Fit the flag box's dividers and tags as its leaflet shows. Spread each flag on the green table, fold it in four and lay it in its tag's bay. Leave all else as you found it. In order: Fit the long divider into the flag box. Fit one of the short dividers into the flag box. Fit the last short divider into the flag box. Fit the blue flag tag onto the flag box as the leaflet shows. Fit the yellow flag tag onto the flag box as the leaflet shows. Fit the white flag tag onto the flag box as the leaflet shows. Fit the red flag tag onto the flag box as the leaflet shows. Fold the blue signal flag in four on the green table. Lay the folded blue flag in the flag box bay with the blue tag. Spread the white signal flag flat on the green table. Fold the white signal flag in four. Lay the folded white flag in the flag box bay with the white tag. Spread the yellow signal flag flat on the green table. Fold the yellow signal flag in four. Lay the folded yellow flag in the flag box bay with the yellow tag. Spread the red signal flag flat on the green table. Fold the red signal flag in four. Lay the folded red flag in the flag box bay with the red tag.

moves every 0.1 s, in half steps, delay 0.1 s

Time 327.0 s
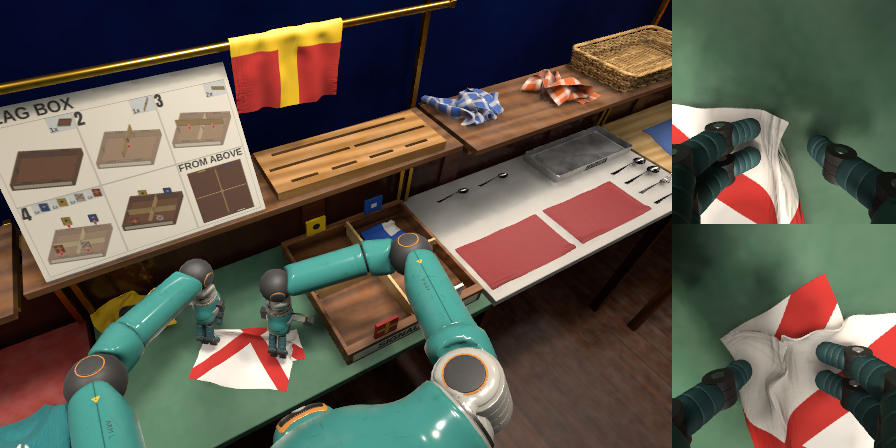C545 R471749390501600500486500401045t500468646i512531647m488530647e543672399 L427748396500600500513500599033t500526646i512475647m488476646e406672326

Rt500505500i500495500m500495500
Rt500505500i500495500m500495500
Rt500505500i500495500m500495500
Rt500505500i500495500m500495500
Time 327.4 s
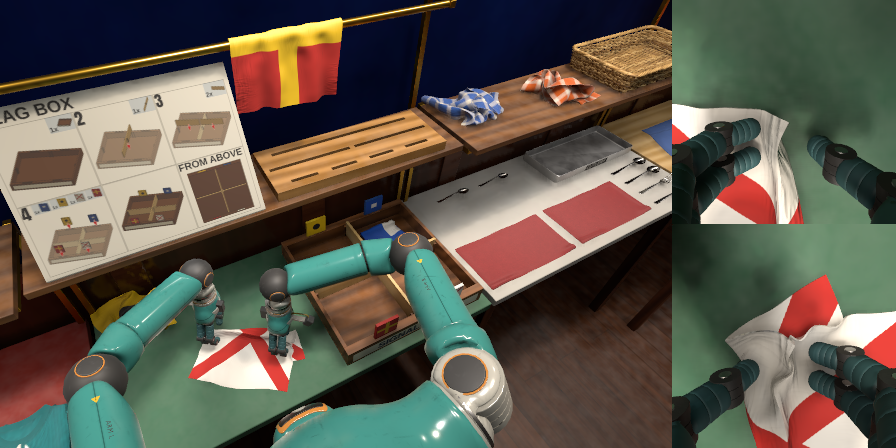C545 R471748390501600500486500401032t500475646i512524647m488524647e543672399 L427748396500600500513500599033t500526646i512475647m488476646e406672326

Rt500505500i500495500m500495500 Li500500499
Rt500505500i500495500m500495500
Rt500505500i500494500m500495500
Rt500505500i500494500m500495500
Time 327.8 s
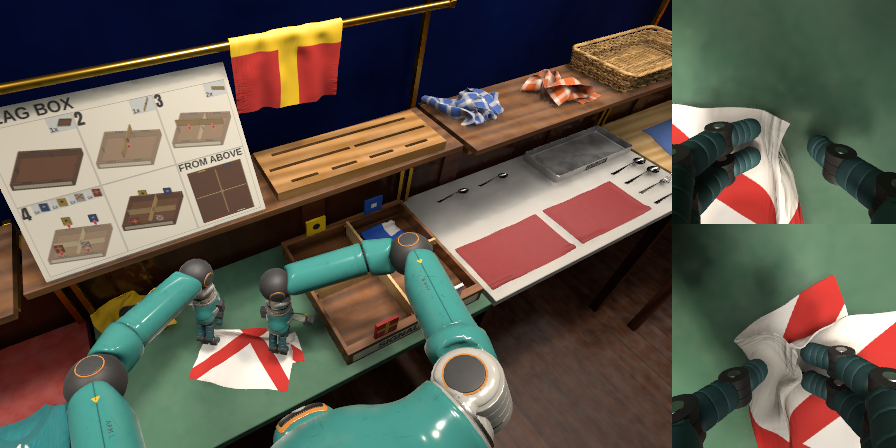C545 R471748390501600500486500401021t500481646i512519647m488518647e543672399 L427748396500600500513500599033t500526646i512475646m488476646e406672326

Rt500505500i500494500m500494500 Li500500501
Rt500505500i500494500m500494500
Rt500505500i500494500m500494500
Rt500505500i500494500m500494500
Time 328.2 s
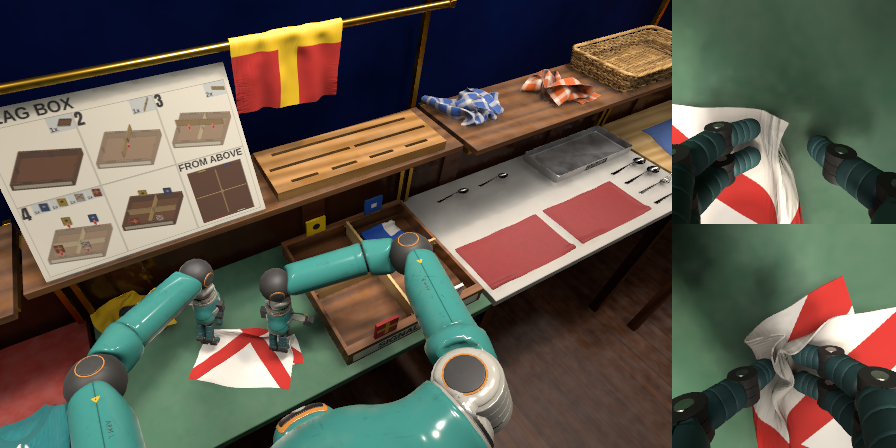C545 R471748390501600500486500401008t500486646i512512647m488512647e543672399 L427748396500600500513500599033t500526646i512475647m488476646e406672326

Rt500506500i500494500m500494500
Rt500506499i500493499m500494499
Rt500507499i500493499m500493499
Rt500502499i500492499m500493499 Li500499500
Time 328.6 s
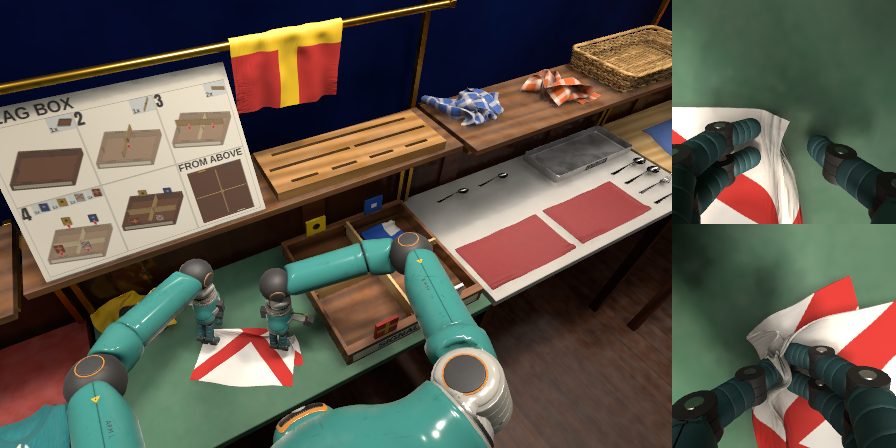C545 R471748390501600500486500401000t500490646i512507648m488507647e543672399 L427748396500600500513500599033t500526646i512475647m488476646e406672326

Rt500508497i500493497m500494498
Rt500520490i500484492m500485493
Rt500530483i500478487m500479488
Rt500531481i500476486m500477487
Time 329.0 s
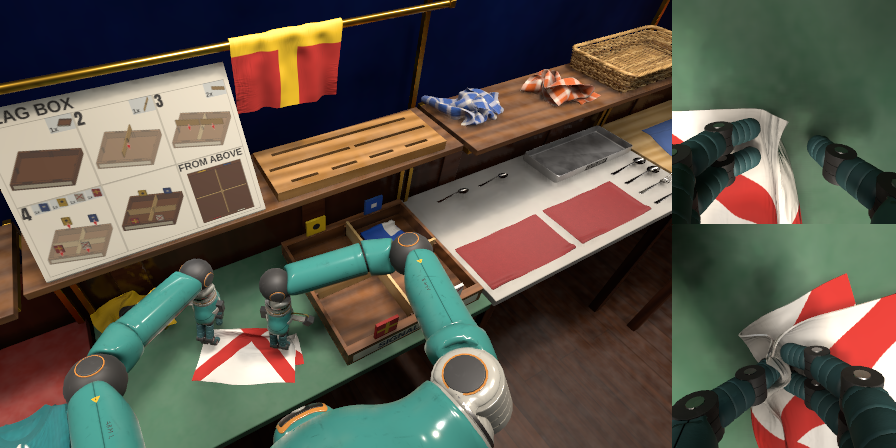C545 R471748390501600500486500401000t500490647i512505648m488505648e543672399 L427748396500600500513500599033t500526646i512475647m488476646e406672326

Rt500531481m500477487
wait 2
Lt500496500i500504500m500504500
Lt500495500i500505500m500505500
Lt500495500i500505500
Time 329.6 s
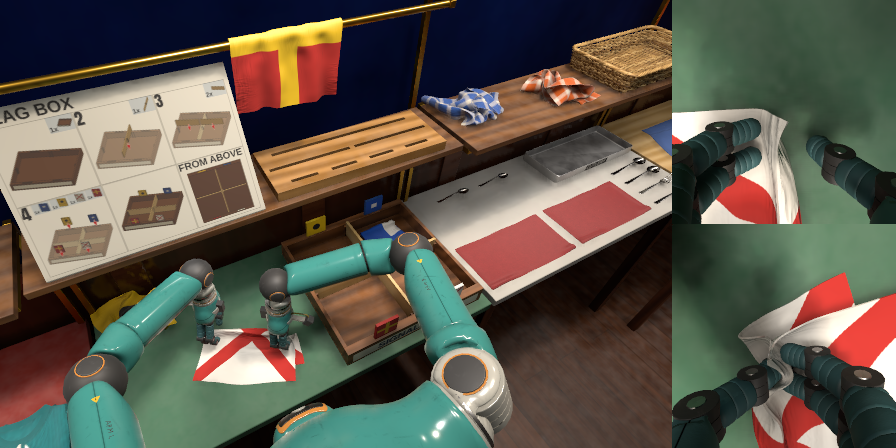C545 R471748390501600500486500401000t500491646i512505648m488504647e543672399 L427748396500600500513500599028t500523646i512477647m488478646e406672326

Lt500495500i500505500m500505500
Lt500495500i500505500m500505500
Lt500495500i500505500m500505500
Lt500495500i500505500m500505500
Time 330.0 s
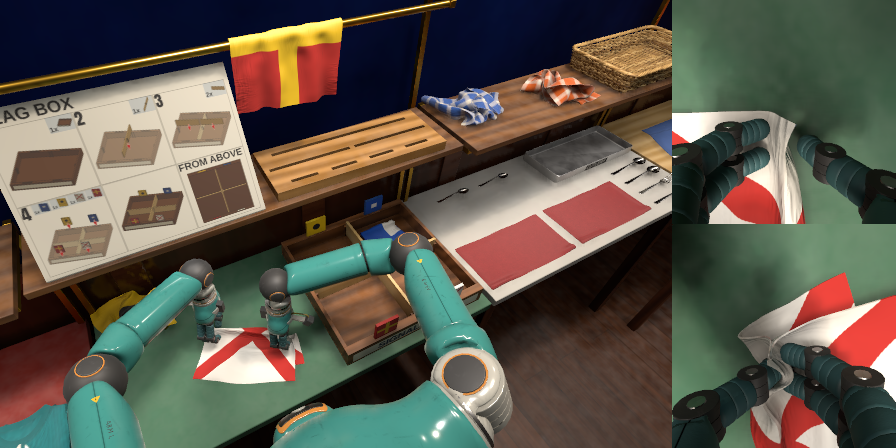C545 R471748390501600500486500401000t500491646i512505648m488504647e543672399 L427748396500600500513500599016t500517646i512483647m488484646e406672326

Lt500495500i500505500m500505500
Lt500495500i500505500m500505500
Lt500495500i500506500m500505500
Lt500495500i500506500m500505500
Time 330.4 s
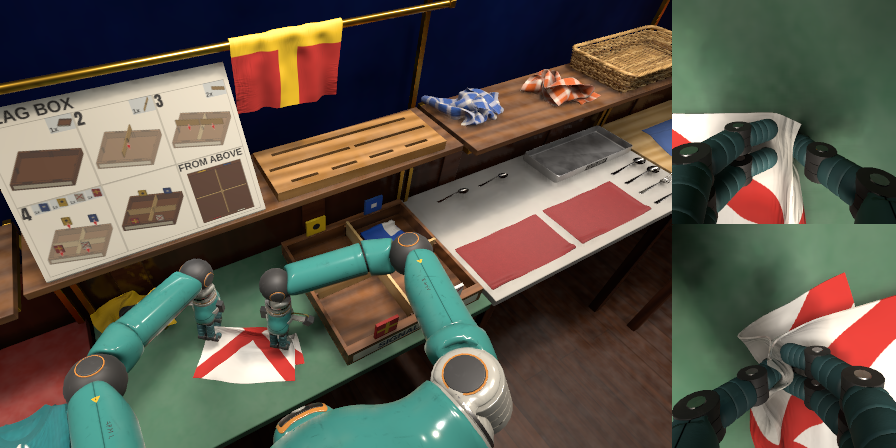C545 R471748390501600500486500401000t500491646i512505648m488504647e543672399 L427748396500600500513500599004t500511646i512489647m488489647e406672326

L500502500t500495500i500506500m500505500
L500504500t500495500i500506500m500505500
Lt500494499i500507499m500507499
Lt500498499i500503499m500508499
Lm500506498
Lt500486494i500512495m500511495
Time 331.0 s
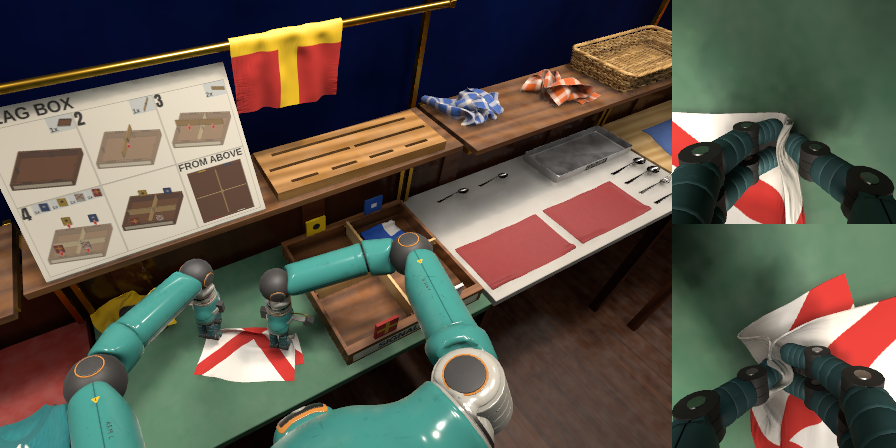C545 R471748390501600500486500401000t500491646i512505648m488504647e543672399 L427748396500600500513500599001t500510647i512491648m488493648e406672326

L501504502t500475487i500520490m500518490
L501502502t500468480i500526486m500524486
Lt500469481
hold
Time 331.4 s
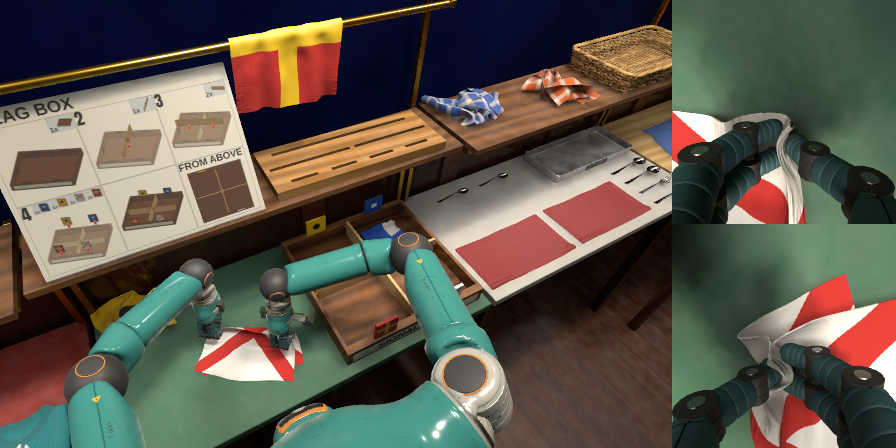C545 R471748390501600500486500401000t500491646i512505648m488504647e543672399 L427748396500600500513500599000t500508646i512492648m488494647e406672327

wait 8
L500504500
hold
L500502500
hold
hold
R499488496 L498490494
R499476492 L496478489
R501466485 L496464484
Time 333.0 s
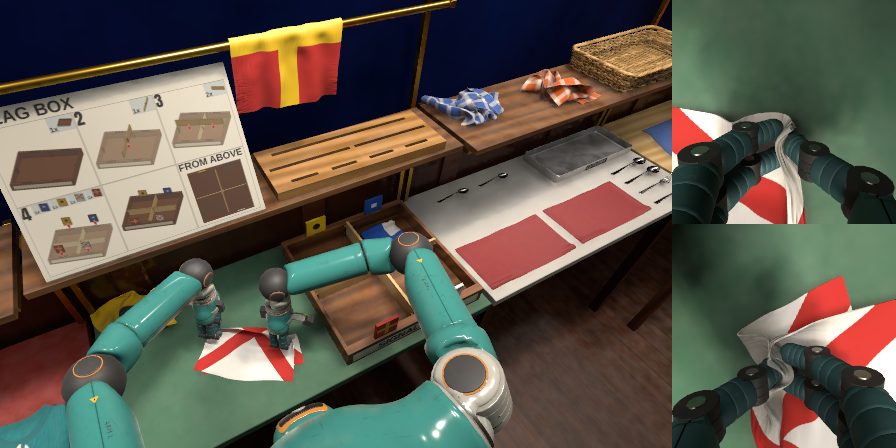C545 R471746389501600500486500401000t500491646i512505648m488504647e543670399 L426746395500600500513500599000t500508646i512491648m488494647e404671325

R500462478500498500500 L498460477
R501462470e497474503 L496460467
R499466460 L495466459
R499468453 L496468457499500498500
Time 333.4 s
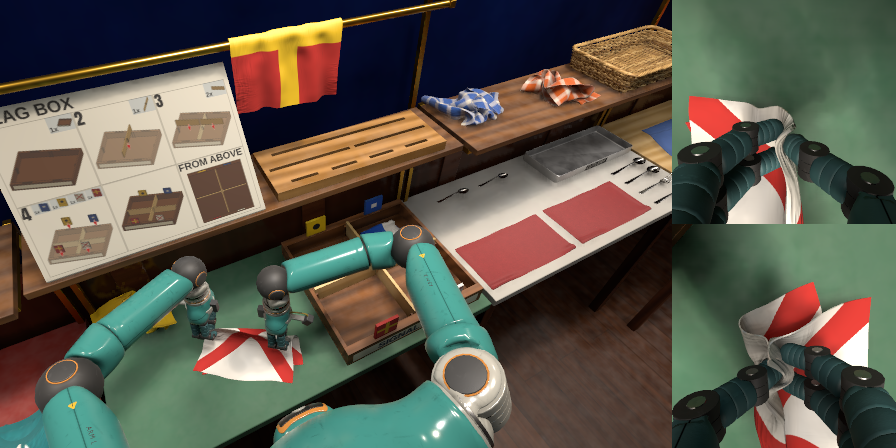C545 R471738383500600501487501401000t500491646i512505648m488504647e543666400 L425738388500600500513500599000t500508646i512492648m488494647e397666320

R499468453 L496466457
R497468454 L495468455
R497468454498502501500 L497468454
R499470453 L497468454
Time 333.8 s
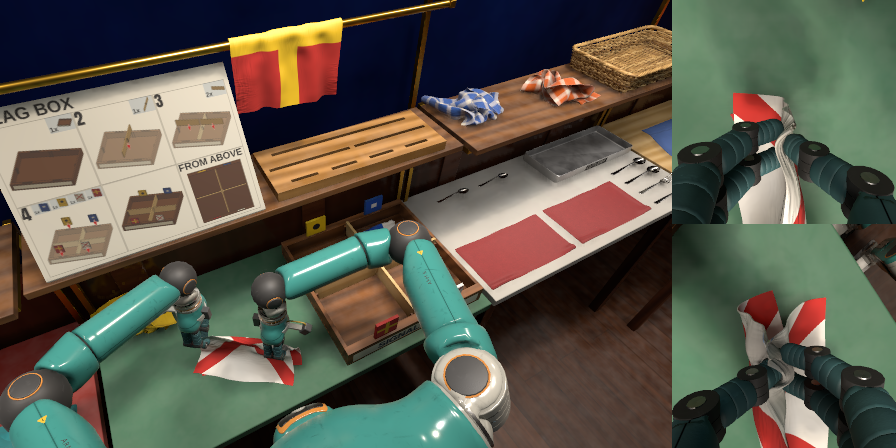C545 R471731372500600500487500401000t500491646i512505648m488504647e540663399 L425731379500600500513500599000t500508646i512492648m488494647e390662313

R500468455 L495468455
R498466456 L494466457e476472466
R497464458 L495464459e479470467
R497462460 L496462461
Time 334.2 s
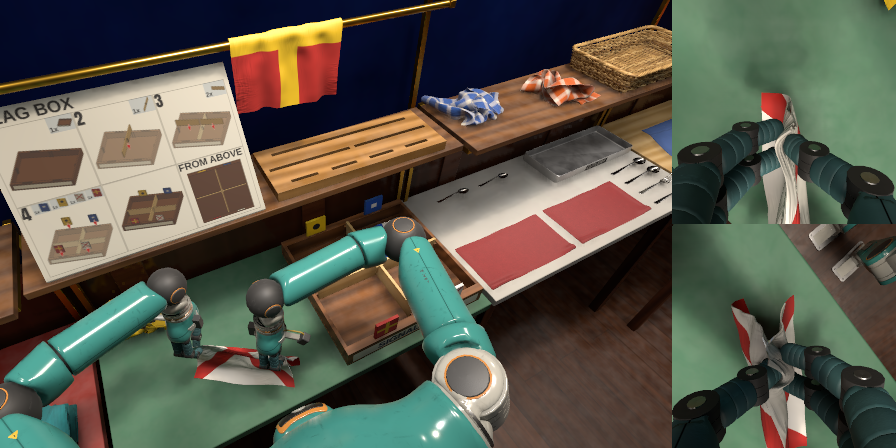C545 R470723363500600500486500401000t500491646i512505648m488504647e536659399 L423723369500600500513500599000t500508646i512492648m488494647e384657306

R498462462 L494462464
R496458461 L493458464
R496458463 L493458464
R498462467 L495462465500502500500
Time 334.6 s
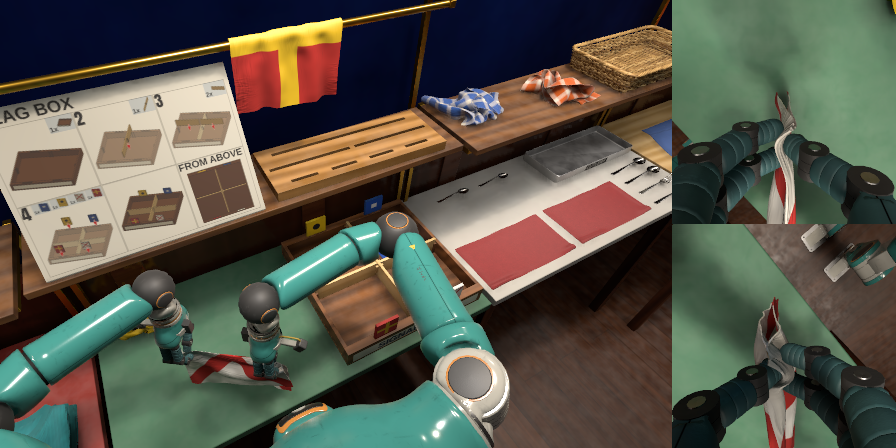C545 R470714355500600500486500401000t500491646i512505648m488504647e532655397 L422715361500600500513500599000t500508646i512492648m488494647e381652299

R497466469 L495466470
R497474475 L496472478
R499480481 L496480484
L498490490
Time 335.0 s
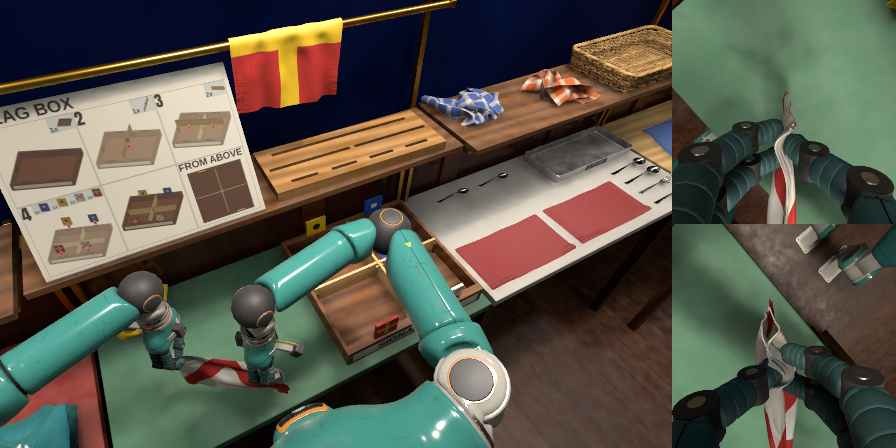C545 R469708349500600500486500401000t500491646i512505648m488504647e528651396 L421709356500600500514500599000t500508646i512492648m488494647e379648294

R499496498
hold
R500500500
hold
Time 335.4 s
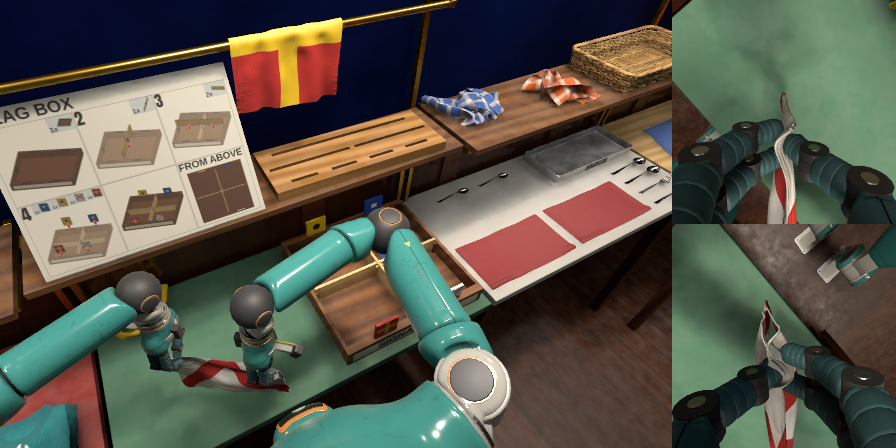C545 R469708349500600500486500401000t500491646i512505648m488504647e528651396 L421708355500600500514500599000t500508646i512492648m488494647e379648294

hold
hold
hold
hold
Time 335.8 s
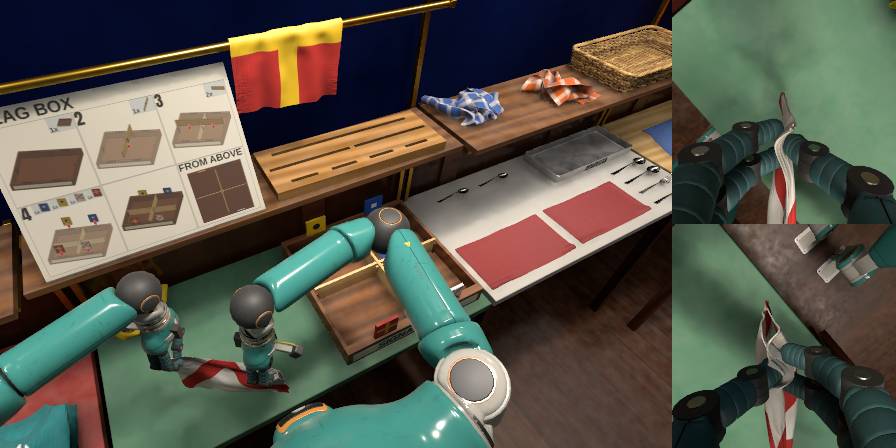C545 R469708349500600500486500401000t500491646i512505648m488504647e528651396 L421708355500600500514500599000t500508646i512492648m488494647e379648294

hold
hold
hold
hold
